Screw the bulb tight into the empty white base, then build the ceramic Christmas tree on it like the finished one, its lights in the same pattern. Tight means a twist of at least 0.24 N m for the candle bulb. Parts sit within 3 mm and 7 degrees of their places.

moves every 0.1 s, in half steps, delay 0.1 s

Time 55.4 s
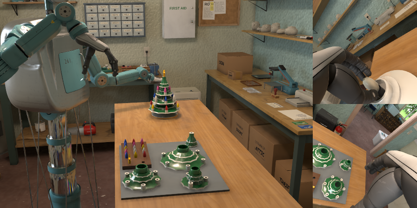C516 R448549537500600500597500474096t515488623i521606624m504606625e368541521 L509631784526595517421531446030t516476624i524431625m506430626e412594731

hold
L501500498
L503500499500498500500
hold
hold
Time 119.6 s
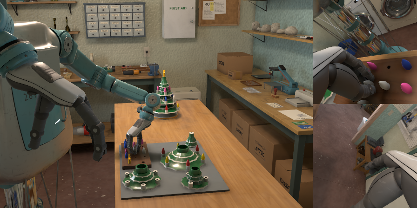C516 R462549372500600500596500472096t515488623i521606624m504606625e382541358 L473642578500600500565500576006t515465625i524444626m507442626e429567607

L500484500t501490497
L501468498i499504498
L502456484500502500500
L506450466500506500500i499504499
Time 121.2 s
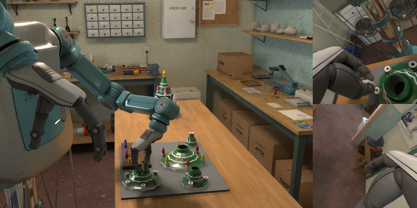C516 R462549372500600500596500472096t515488623i521606624m504606625e382541358 L484631512500600500577500564004t515463624i524444625m507443626e453581572

L501532492
Lt499490497i499504499m500507497
L500502500t499492497i499503499m500506497
hold
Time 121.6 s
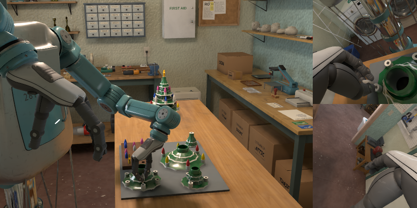C516 R462549372500600500596500472096t515488623i521606624m504606625e382541358 L485636510500600500577500564004t515463624i524444625m507443626e453583567

hold
L499504502
L501508503
L501512503
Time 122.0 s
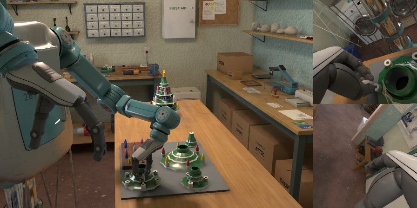C516 R462549372500600500596500472096t515488623i521606624m504606625e382541358 L485637510500600500577500564004t515463624i524445625m507443626e453583567

L500512500
L500512500
L500512500
L500512500
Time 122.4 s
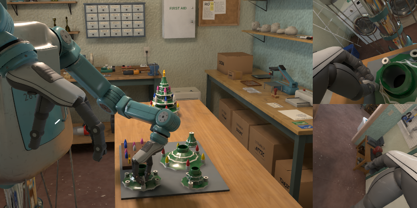C516 R462549372500600500596500472096t515488623i521606624m504606625e382541358 L485640510500600500577500564004t515463624i524445625m507443626e453583567

L500510500
L500506500
hold
L500500500t500490497
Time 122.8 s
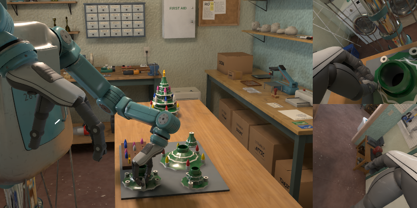C516 R462549372500600500596500472096t515488623i521606624m504606625e382541358 L485641510500600500577500564004t515463624i524445625m507443626e453583566

Lt500489497m499507497
hold
hold
hold
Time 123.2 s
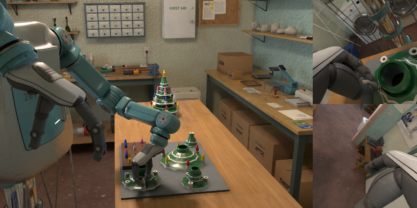C516 R462549372500600500596500472096t515488623i521606624m504606625e382541358 L485641510500600500577500564004t515463624i524444625m506443626e453583566

hold
Lt500491497m500506498
Lt500496499i500501500m500503499
Lt500501500i500499500m500499500
Li500499500
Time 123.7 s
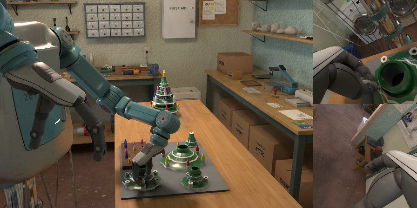C516 R462549372500600500596500472096t515488623i521606624m504606625e382541358 L485641510500600500577500564005t515463624i524444625m506443626e453583566

Lt500502500i500498500m500498500
Lt500502500i500497500m500498500
Lt500505500i500495500m500495500
Lt500506500i500494500m500494499
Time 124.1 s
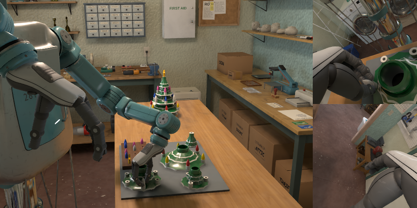C516 R462549372500600500596500472096t515488623i521606624m504606625e382541358 L485641510500600500577500564010t515466625i524441625m506440626e453583566

Lm500496499
Lt500502500
L500498500
L499482502
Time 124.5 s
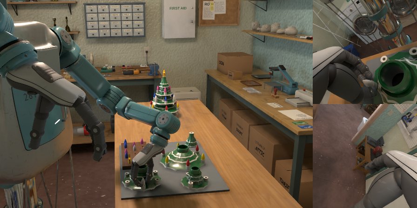C516 R462549372500600500596500472096t515488623i521606624m504606625e382541358 L485641510500600500577500564020t515471624i524436625m506435625e453583566

L499460502
L496450514
L491450531
L479462561
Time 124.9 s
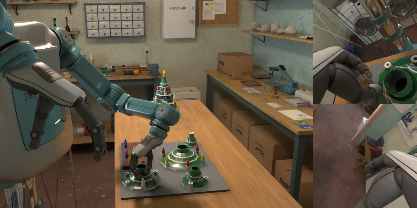C516 R462549372500600500596500472096t515488623i521606624m504606625e382541358 L484633512501600500577500564020t515471625i524436625m506435625e453582569

L468472591
L462484612
L461492620
L460502622
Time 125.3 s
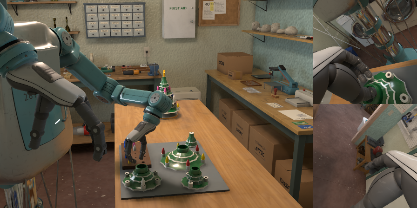C516 R462549372500600500596500472096t515488623i521606624m504606625e382541358 L478628532501600500577500564020t515470625i524436625m506435625e446578586

L459508619
L459516617
L462522612
L472528588502500501500
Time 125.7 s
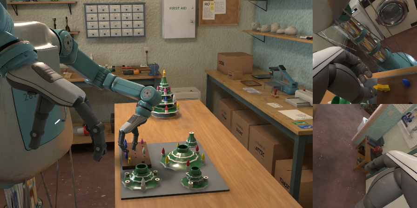C516 R462549372500600500596500472096t515488623i521606624m504606625e382541358 L469630557501600499577500564020t515470625i524436625m506435625e434567605

L482530558
L490522528
hold
L499502502
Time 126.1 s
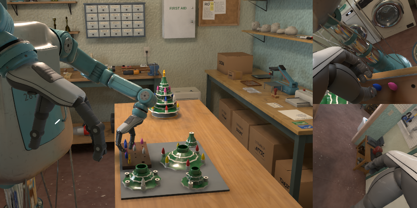C516 R462549372500600500596500472096t515488623i521606624m504606625e382541358 L465635568500600500577500564020t515470625i524436625m506435625e429562610

hold
hold
L500512500
L500528500
L500536500
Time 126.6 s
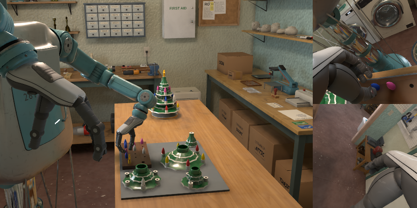C516 R462549372500600500596500472096t515488623i521606624m504606625e382541358 L465637568500600500577500564020t515470625i524436625m506435625e429562610

L501536498
L503522499
L500508500
hold
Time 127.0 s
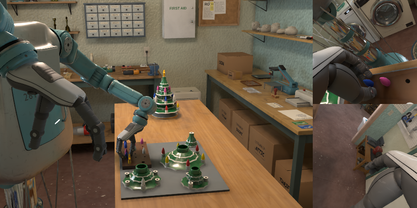C516 R462549372500600500596500472096t515488623i521606624m504606625e382541358 L465642568500600500577500564020t515470625i524436625m506435625e429566607

Lt500497500i500501500m500501500
L500500500t500494500i500505500m500504500
hold
Lt500495500i500505500m500505500
Lt500495500i500505500m500505500
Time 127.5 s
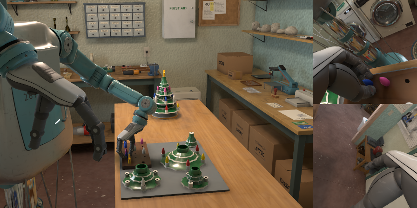C516 R462549372500600500596500472096t515488623i521606624m504606625e382541358 L465643568500600500577500564012t515466625i524439625m506438625e429566607

Lt500495500i500505500
Lt500500499i500505500
Lt500496498i500501499
Lt501491497i499503498m500503498
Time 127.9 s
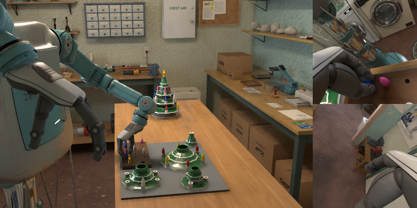C516 R462549372500600500596500472096t515488623i521606624m504606625e382541358 L465642568500600500577500564006t515464625i524444626m506442626e429566607

Lt501488497m500504498
Lt501490497
L500486500i499504499
L500470500m500505498
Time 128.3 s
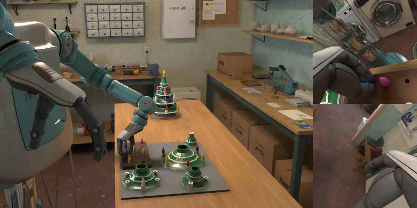C516 R462549372500600500596500472096t515488623i521606624m504606625e382541358 L465643568500600500577500564004t515462624i524443625m506442625e429566607

L502458494500496500500
L508450486499488502500
L524450464499478502500
L540456441500470500500
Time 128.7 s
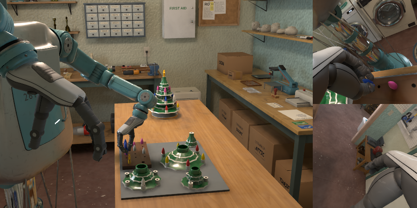C516 R462549372500600500596500472096t515488623i521606624m504606625e382541358 L466634567500600500575500567004t515462624i524443625m506442625e429562610

L550466421500468500500
L557476411500468500500
L561484406500468500500
L561490406498470499500
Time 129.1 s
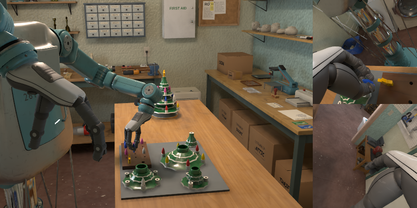C516 R462549372500600500596500472096t515488623i521606624m504606625e382541358 L476627551500600501558500582004t515462624i524443625m506442625e434567604

L558500407498470499500t501490497i499505498m500506497
L558508407500470500500t501489497i499506498
L556522413500468500500t501488496m500507497
L550534421499466497500
